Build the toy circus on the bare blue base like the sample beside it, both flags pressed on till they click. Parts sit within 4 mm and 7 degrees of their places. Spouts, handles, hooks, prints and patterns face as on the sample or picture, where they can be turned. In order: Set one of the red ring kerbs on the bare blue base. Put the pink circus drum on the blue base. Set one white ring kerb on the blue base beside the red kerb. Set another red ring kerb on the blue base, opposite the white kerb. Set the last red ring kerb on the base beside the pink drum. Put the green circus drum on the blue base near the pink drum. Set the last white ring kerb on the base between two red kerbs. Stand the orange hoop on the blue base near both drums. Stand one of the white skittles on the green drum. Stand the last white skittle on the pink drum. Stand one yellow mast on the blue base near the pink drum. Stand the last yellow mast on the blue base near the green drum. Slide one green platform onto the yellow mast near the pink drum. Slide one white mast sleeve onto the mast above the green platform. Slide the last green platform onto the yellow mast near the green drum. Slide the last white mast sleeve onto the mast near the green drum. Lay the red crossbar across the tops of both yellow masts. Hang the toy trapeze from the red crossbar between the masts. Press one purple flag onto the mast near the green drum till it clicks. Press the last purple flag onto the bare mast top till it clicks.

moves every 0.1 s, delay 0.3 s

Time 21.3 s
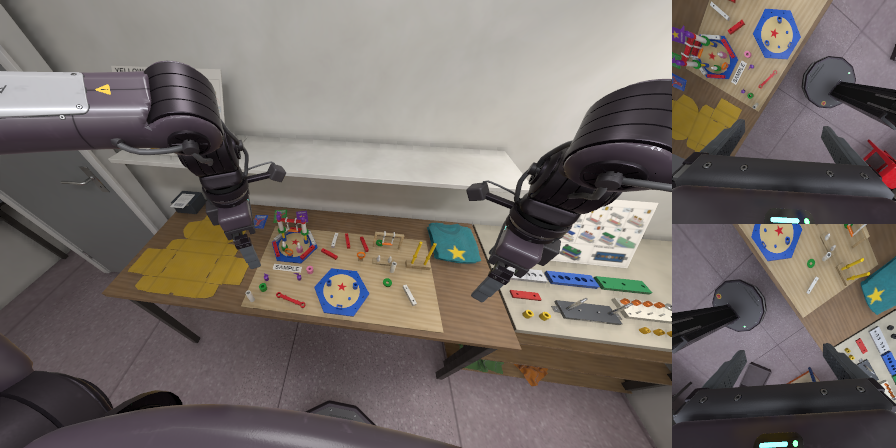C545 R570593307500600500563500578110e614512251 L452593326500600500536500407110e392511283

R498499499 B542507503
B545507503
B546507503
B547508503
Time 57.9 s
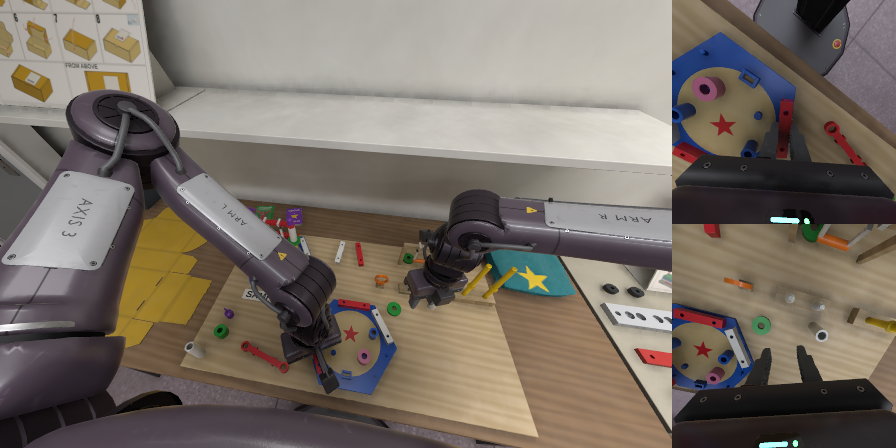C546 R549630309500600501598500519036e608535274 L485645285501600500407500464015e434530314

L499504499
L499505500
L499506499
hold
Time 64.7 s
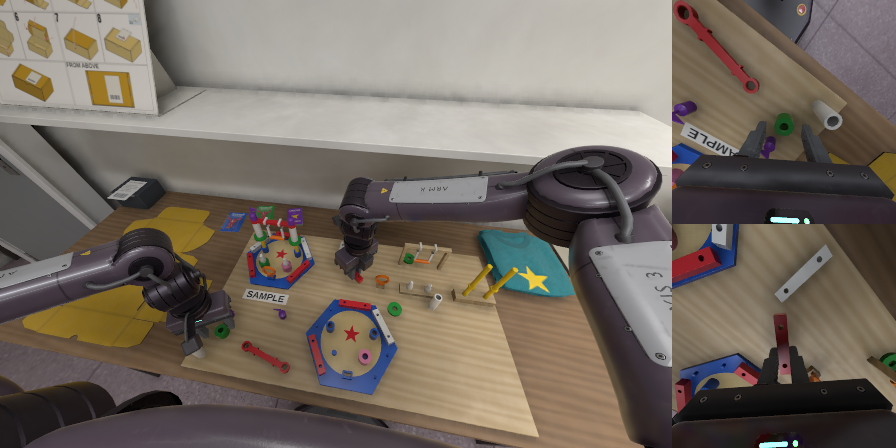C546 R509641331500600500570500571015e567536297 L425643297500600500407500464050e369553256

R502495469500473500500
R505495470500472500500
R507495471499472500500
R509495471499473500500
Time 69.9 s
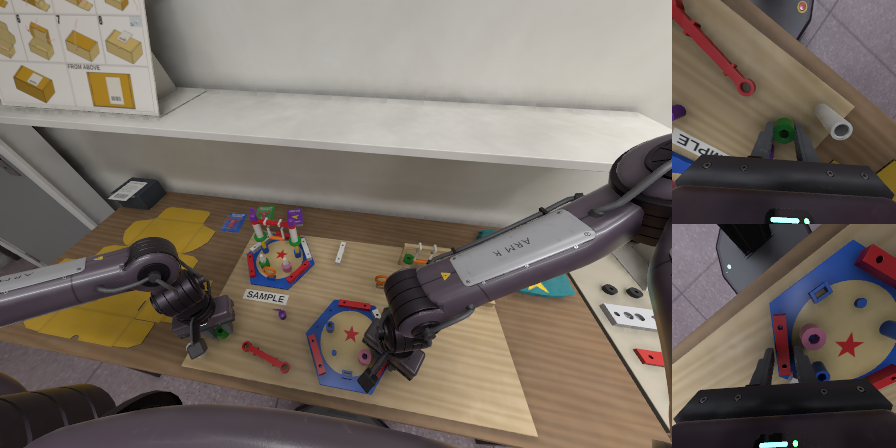C546 R525647282500600499422500563028e582530292 L425649297500600500407500464028e369552257

R495491515500516500500
R494493521500523500500 L501498499
R492495524500526500500 L501492499
R492497525501527500500e495503503 L503484500500499500500
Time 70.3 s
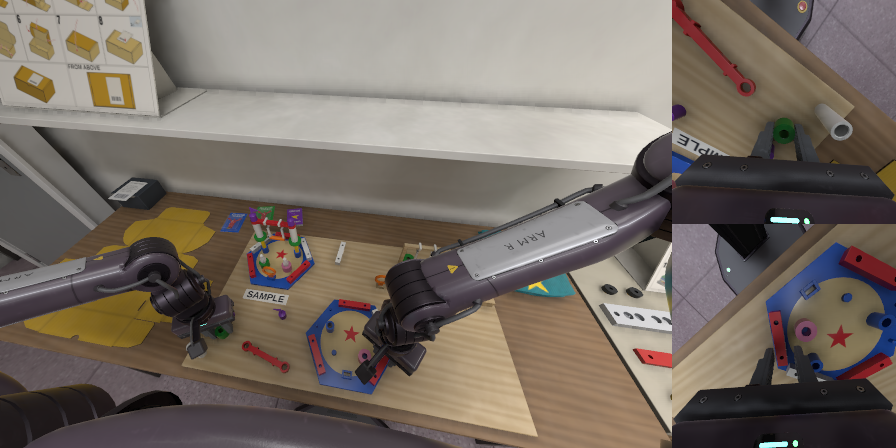C546 R524642285500600499429501570028e583528291 L425649297500600500407500464028e369552258

R492498524501527500500e494505504 L512478502500495500500
R492498525500527500500e495505504 L522475505500491501500
R493499525500526500500 L535479509500487500500e514487546
R493500525500527500500 L545485513500484500500
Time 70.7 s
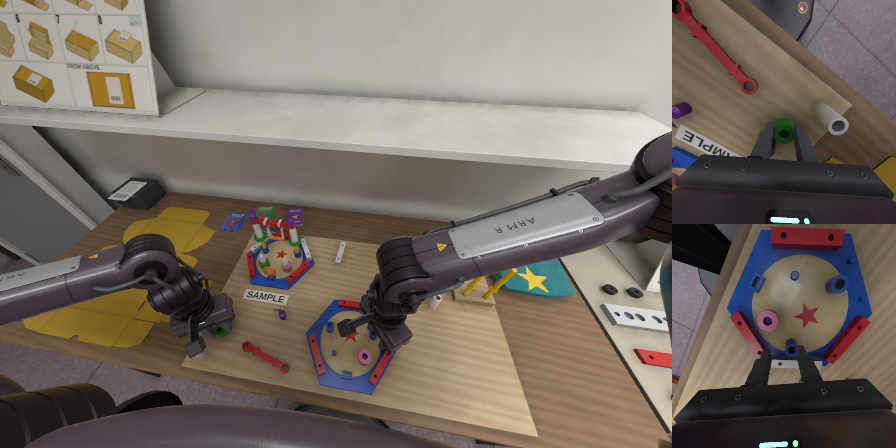C546 R521640296500600500462500593036e582529292 L426644297501600500408501462028e370552258

R492499525501527500500 L549491512499482500500
R492499525501527500500 L550494510500480500500
R492499524500527500500 L550496504500479499500
R492499524500526501500 L550496498500479499500e543491543
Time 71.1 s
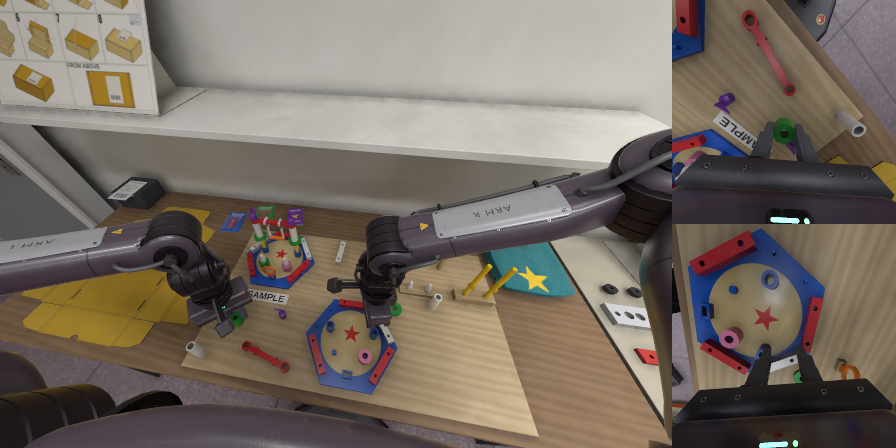C546 R517639307500600500503500600036e578532294 L442636302500600500417500444028e379545282

R491499523501526500500 L550496491500479500500e547489540
R492499524501527500500 L550496484501479500500e551486535
R492499524500527500500 L546497477501479500500e553486529
R492498525500527500500 L542498474500480500500e551494523
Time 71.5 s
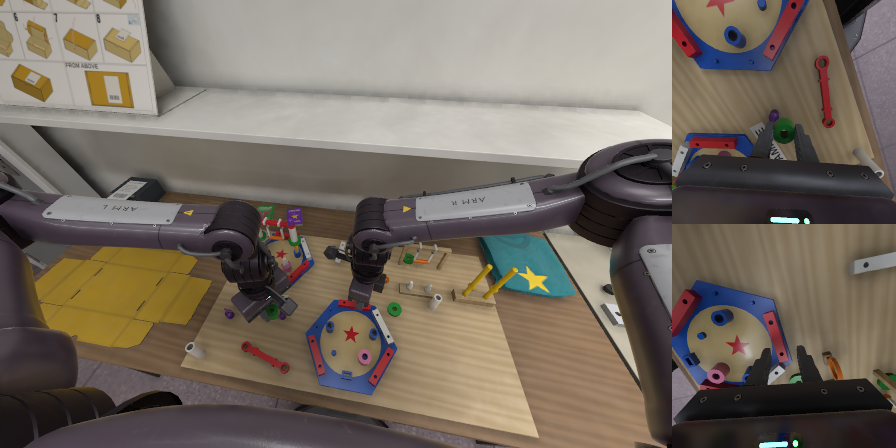C546 R512639320500600500548500588036e574536296 L467634303500600500442500418028e399541302

R492499525501527500500 L539501473500482499500e548503518
R492499525501526500500 L536505474500483499500e549502513
R491499524500526500500 L530511479500486500500e546499509
R492499523500526500500 L522517484500490500500e535506506
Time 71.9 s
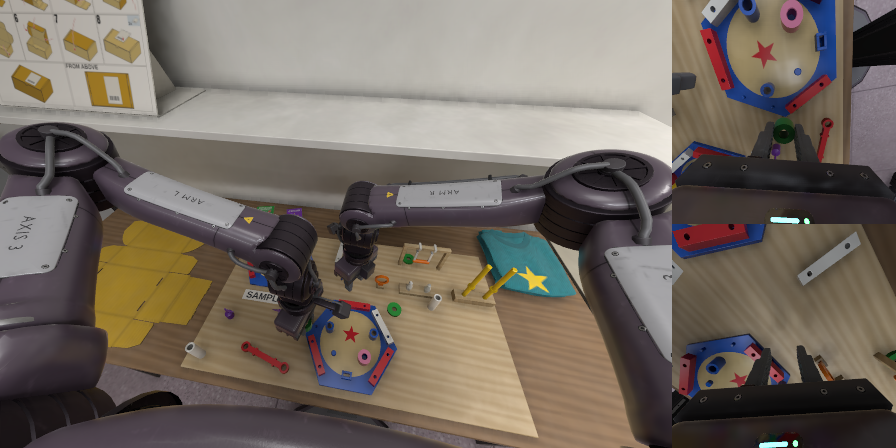C546 R509639330500600500576500564036e567540298 L484634294500600500466500406028e422538313

R492500523501525500500 L512517490500494499500
R492500523501525500500 L503514496
R491501522501524500500 L500507499
R492501521500523500500 L500502499500500500500
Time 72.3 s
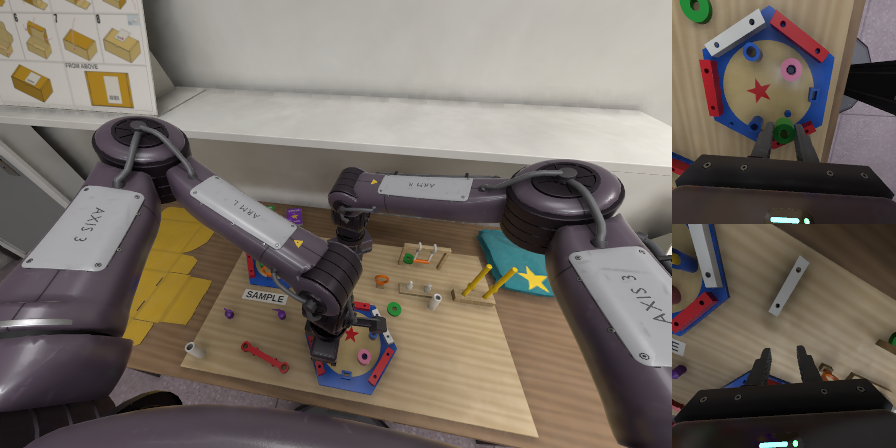C546 R504639342500600500597500524036e559545299 L496641286500600500485500401028e437540316

R494502519500521500500
R496503516501518500500
R497505510501512500500
R498505506501507500500
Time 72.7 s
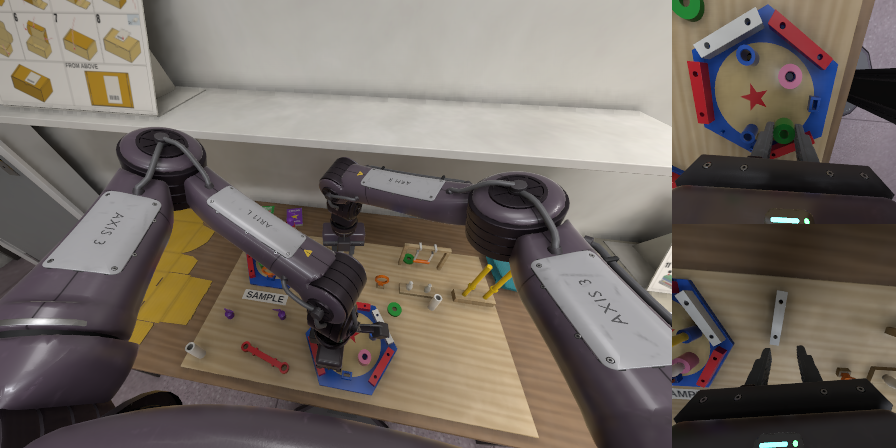C546 R501640351500600499600500492036e548549299 L496643285500600500485500401028e438541316

R500503502
hold
R501499498500500500500
hold
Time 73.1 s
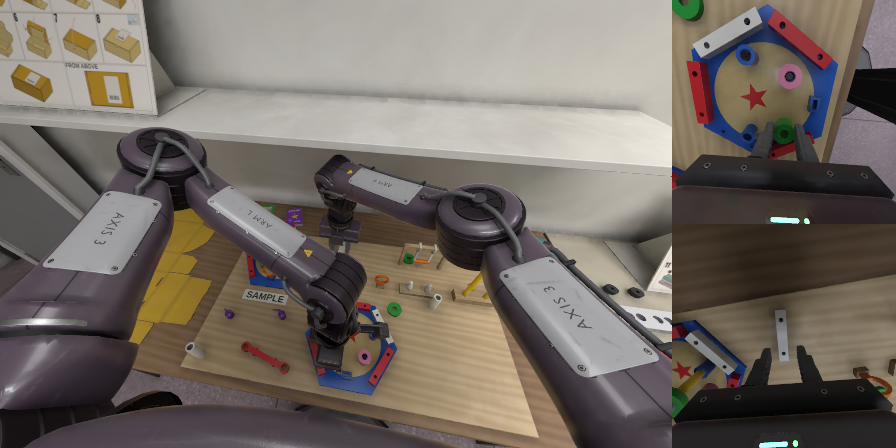C546 R500642356500600500597500476036e542552299 L496643285500600500485500401028e438541316

L500499499
hold
hold
hold
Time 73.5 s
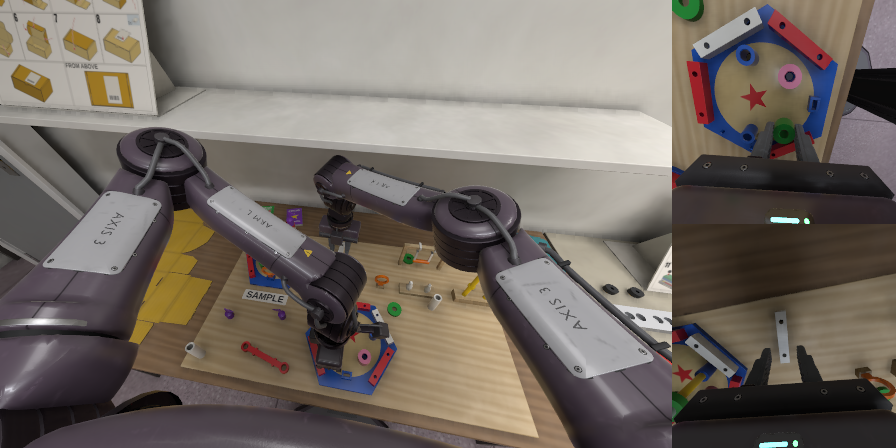C546 R500642356500600500597500475036e542552299 L496643285500600500485500401028e438541316

R502499497
hold
hold
hold
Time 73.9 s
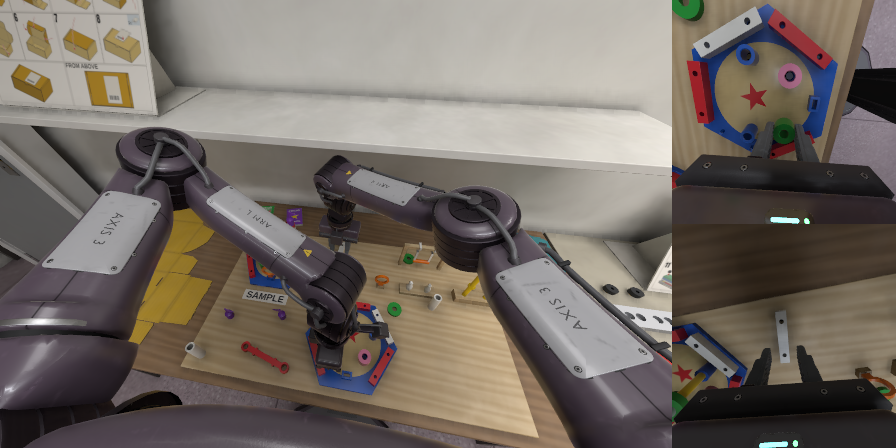C546 R500642356500600500597500476036e543552299 L496643285500600500485500401028e438541316

L501501499
L501502498
L501503498
L501504498
L501504499
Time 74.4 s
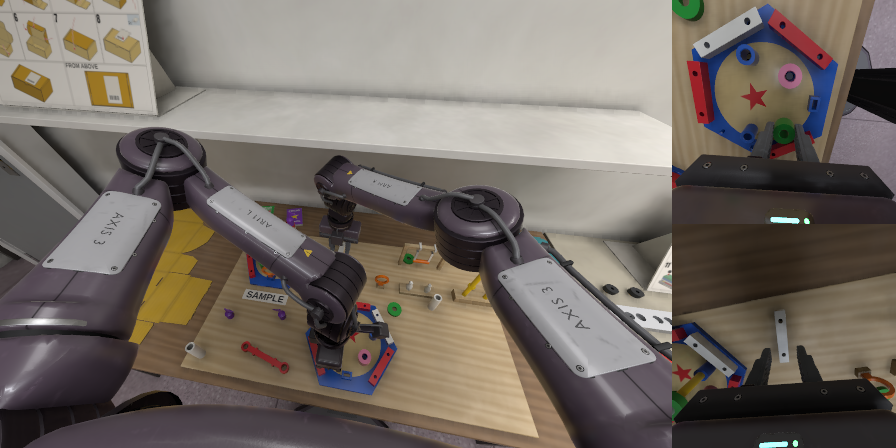C546 R500642356500600500597500476036e543552299 L496643285500600500485500401028e438542316

L501504499
L500504499
L500504499
L500505499
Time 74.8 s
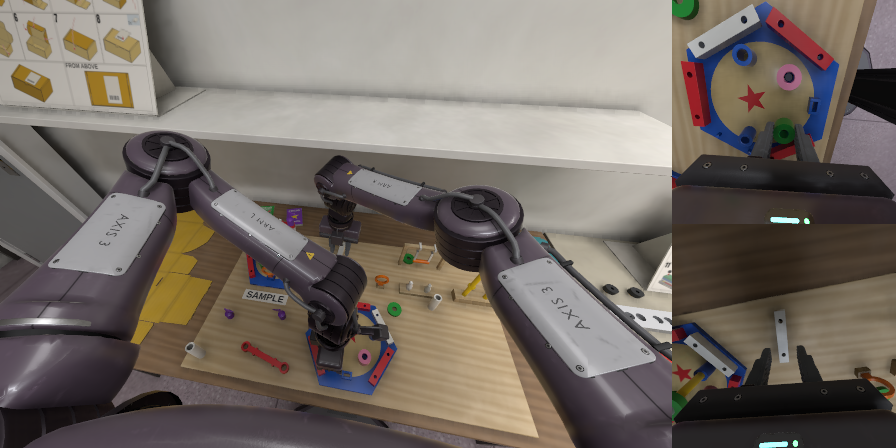C546 R500642356500600500597500476036e543552299 L496645285500600500485500401028e439543316

L500505499
hold
L501501499
hold
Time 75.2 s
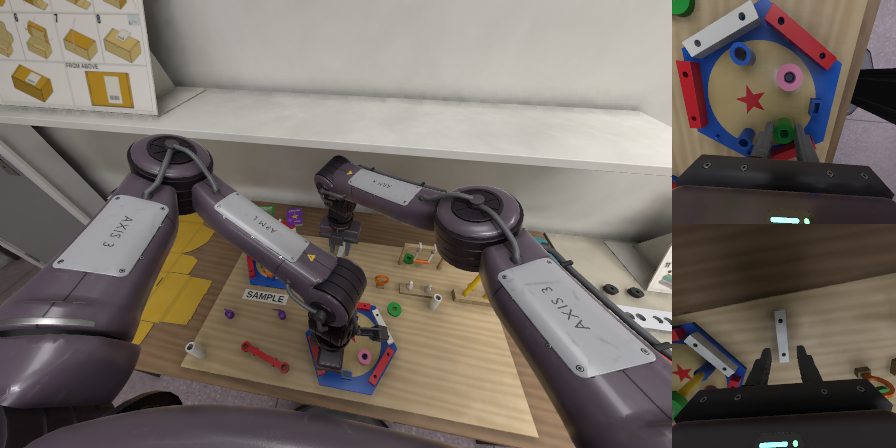C546 R500642356500600500597500476036e543552299 L496647285500600500485500401028e439544316

L501500499
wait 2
R501507499 L501500499500500500514
R501515499500500500464
R500517498
R500514498
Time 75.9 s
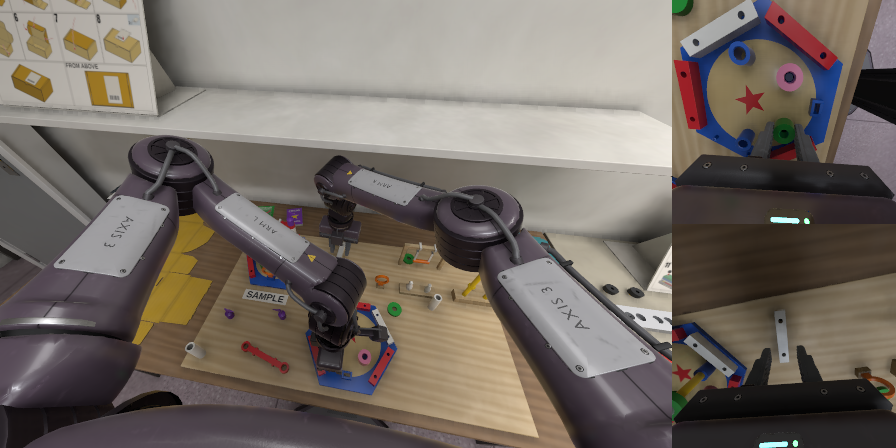C546 R500643356500600500597500475036e542553299 L496647285500600500485500401028e439544316

R501508498
hold
hold
hold
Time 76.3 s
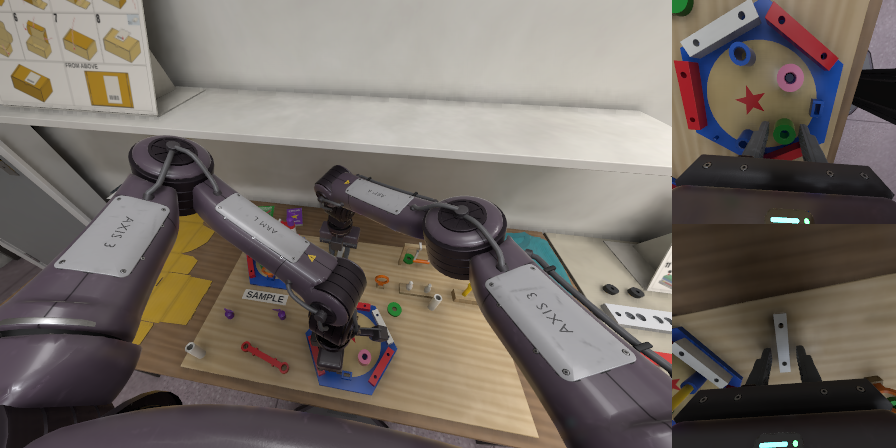C546 R500650356501600500597499476020e540557298 L496647285500600500485500401042e439544316

L500500499
hold
L499500499
hold
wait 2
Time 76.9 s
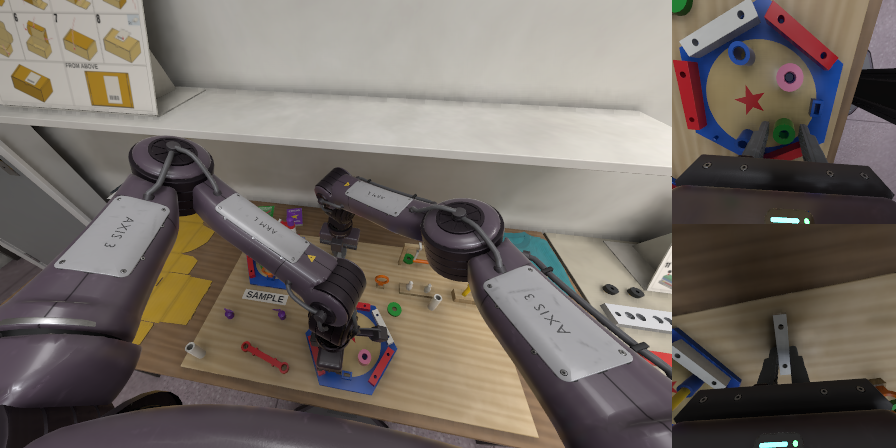C546 R500650356500600500597499476015e540557298 L496647285500600500485500401042e439544316

R501494498 L501493499
R501489497500498501500e504491501 L500486499
R500488493500492501500 L496481503
R500490488500486500500 L492478508501500500484
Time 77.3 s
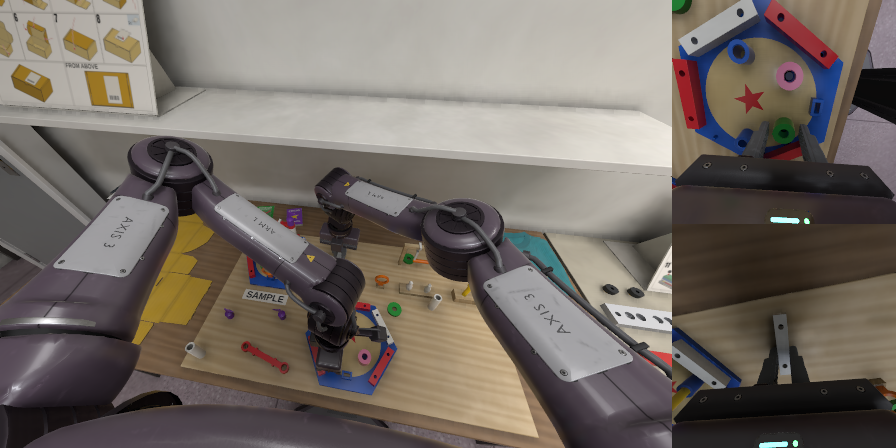C546 R500649356501600500597499476015e540557298 L496646285500600500485500401042e438544316

R498493485500479500500 L483476516
R498494484500475500500 L475475525e458479488
R497495483500473500500 L471476529
R497495482500473500500 L470477530
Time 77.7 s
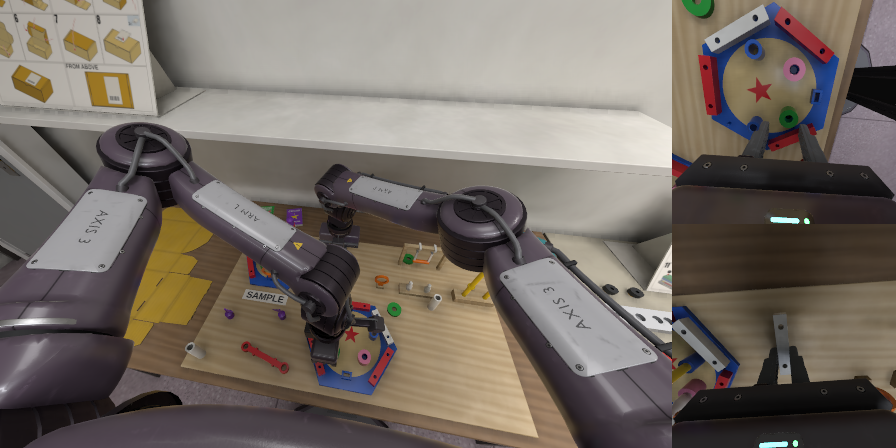C546 R499645352500600500600500497015e546551299 L491637289500600501485501401042e430537315

R498496482500473500500e506488500 L470477530
R498497482500474500500 L471478530e467484478
R499498482500474500500 L471478530500500501500e474481478
R499498482500473500500 L472478530e477488480
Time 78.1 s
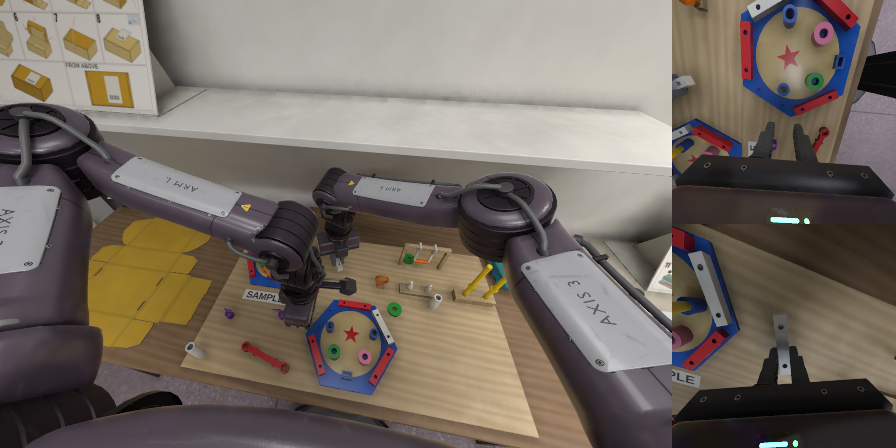C546 R498643344500600500593500538015e551546299 L478626303501600500485501401026e410530306

R498498483500473500500 L473479528e480493482
R498498483500473500500 L477482524
R498498483500473500500 L484487516
R498498483500474500500 L491492509
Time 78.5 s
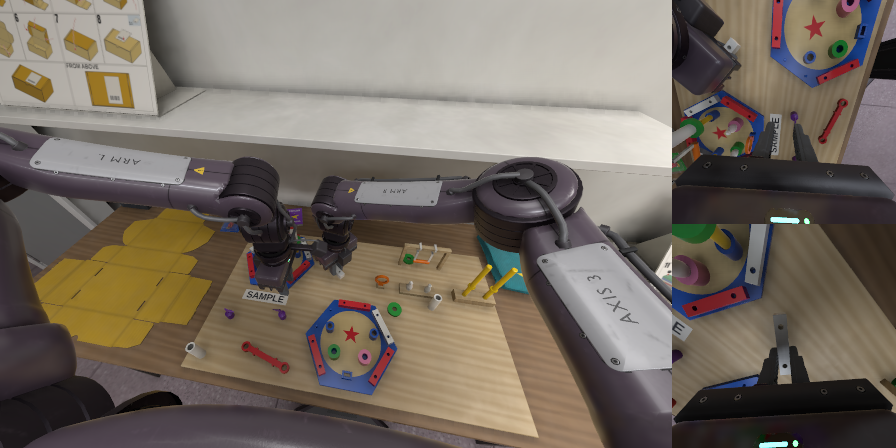C546 R497643337500600500569500572015e553541299 L465617317501600500485500401026e398524296

R498497483500474500500 L496496504
R498497482500473500500
R498498482499473500500e496489498
R497498483500474500500e495490498
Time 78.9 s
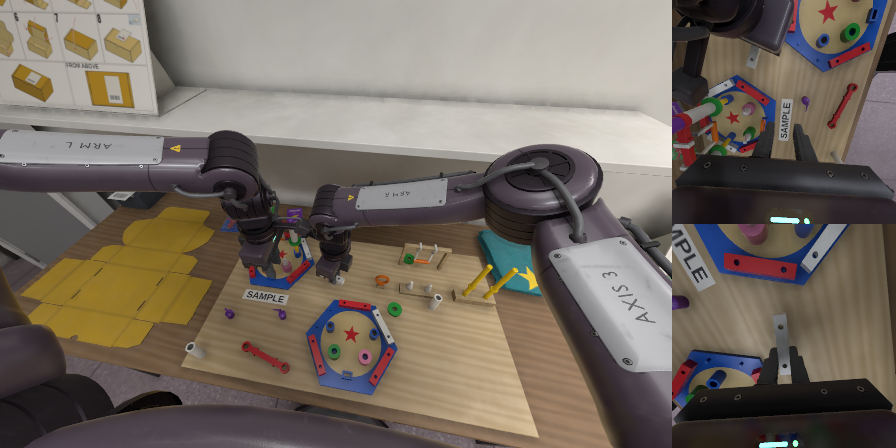C546 R496642330500600500534500594015e554537299 L460613322500600500485500401026e395524293

R497498483500474500500e496491498
R498499483500474500500e496492498
R499499484500475500500e496490497
R499499484500476500500
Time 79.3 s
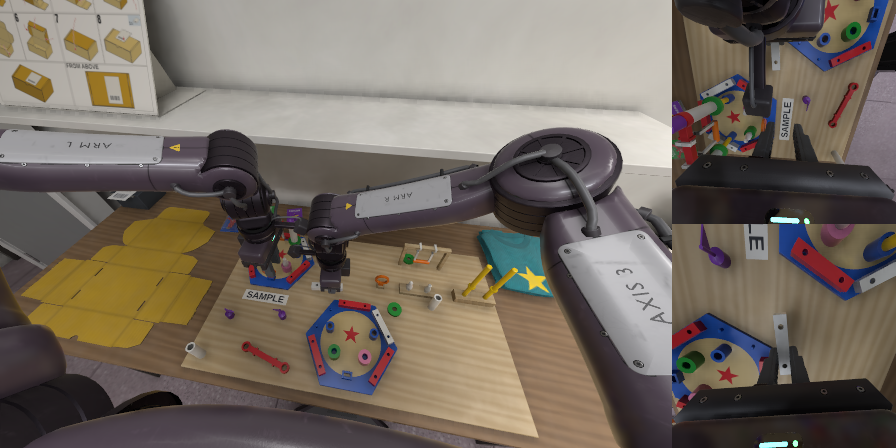C546 R494641323500600500493500600015e553533298 L460613322500600500485500401026e395524293

R498498485500476500500
R498499485500477500500
R498500486500479500500
R498501486500480500500
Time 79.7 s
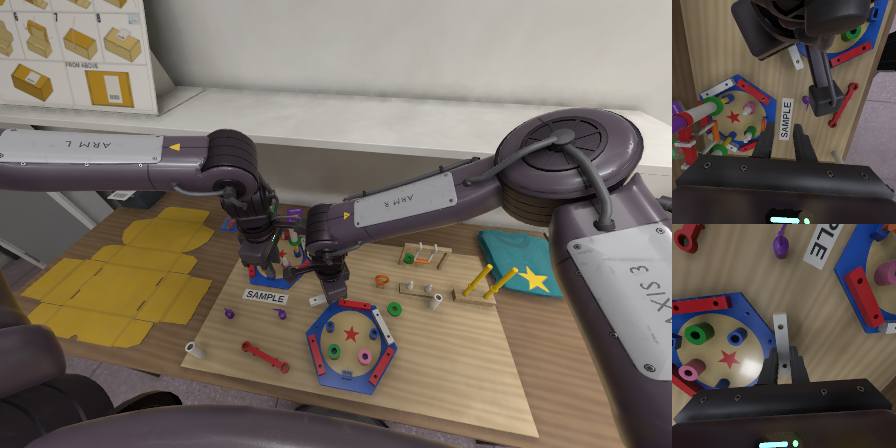C546 R493641315501600500452500588015e551528296 L460613322500600500485500401026e395524293

R498502487500481501500
R499503489500483500500
R500504492500488500500
R500504495500493500500
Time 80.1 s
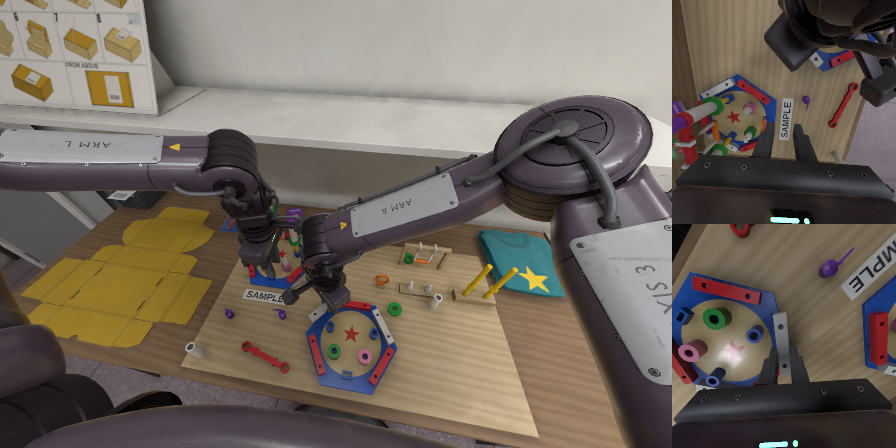C546 R492642310500600500430500572015e550526296 L460613322500600500485500401026e395524293

R500503497
hold
hold
hold
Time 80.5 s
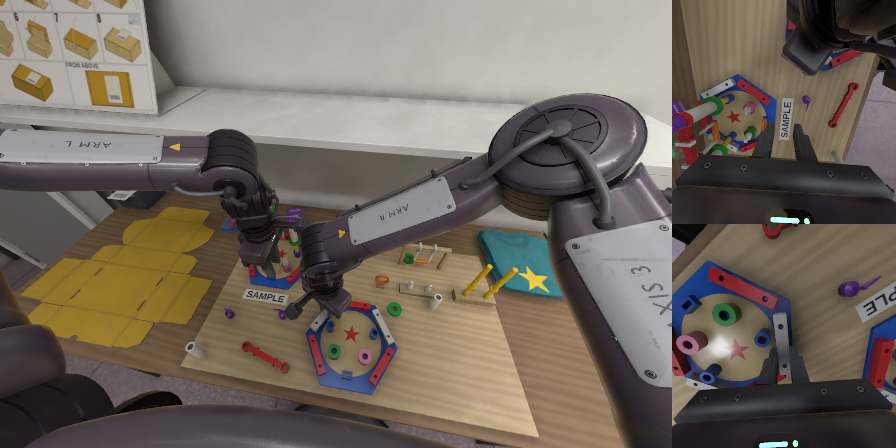C546 R492644308501600500422500562015e548526295 L460613322500600500485500401026e395524293

hold
R501499500
L502499499
hold
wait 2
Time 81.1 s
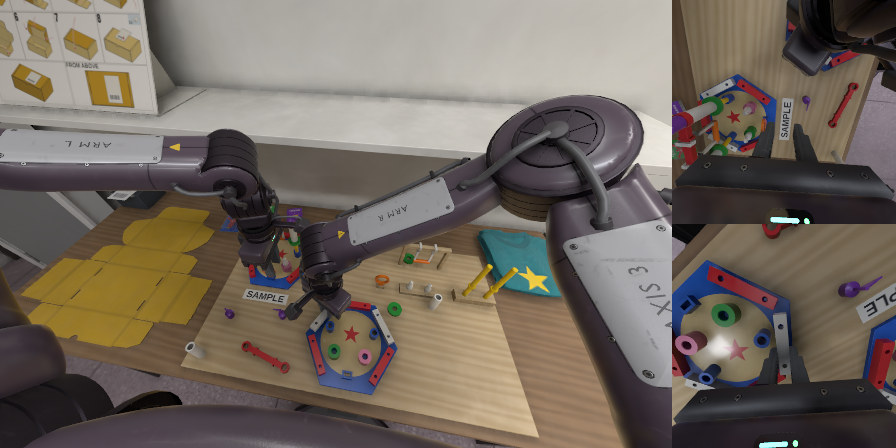C546 R492644309501600500422500562015e548526296 L460613322500600500485500401026e395524293

R501500500
R501501501500500501500
R500503500
R500504499
R500504499e501508503
R500504499e501509503
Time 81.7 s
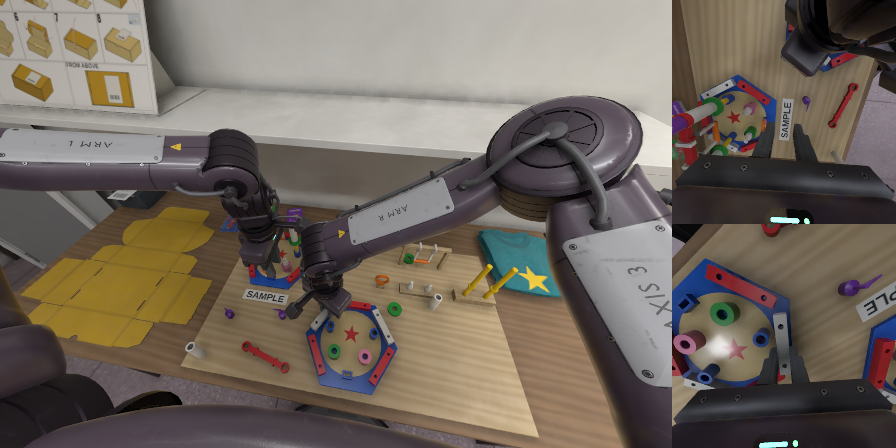C546 R492644309500600500422500563015e549527296 L460613322500600500485500401026e395524294

R501504499e502510503
R501504499e503511503
R501505499e503511503
R501506499e500507502
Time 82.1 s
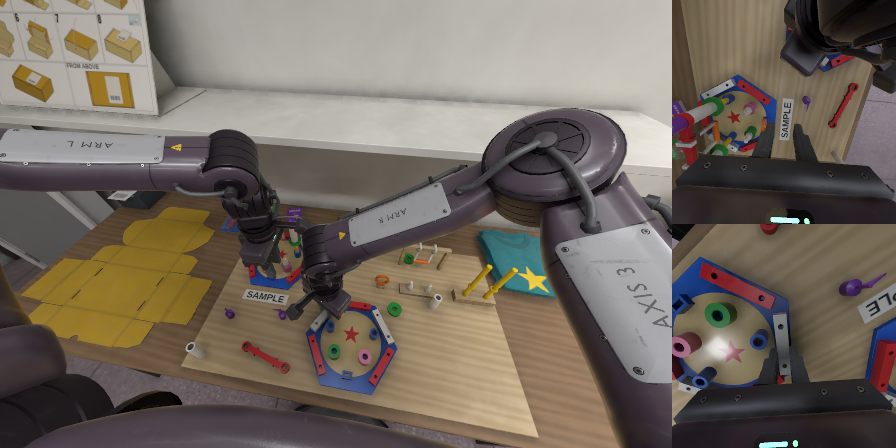C546 R491646309500600500422500563015e549530297 L460613322500600500485500401026e395524294

hold
R501502499
R501500499
hold
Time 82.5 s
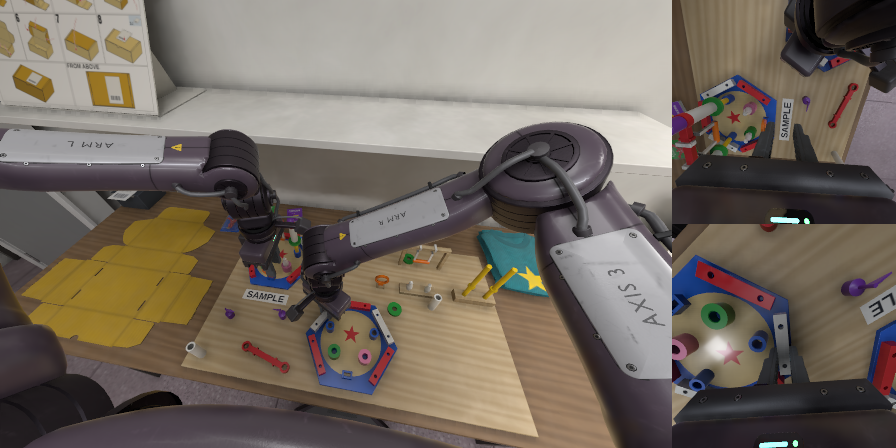C546 R491648309500600500422500563015e550533298 L460613322500600500485500401026e395524294

hold
R501500499500500500513
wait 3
R501500499
hold
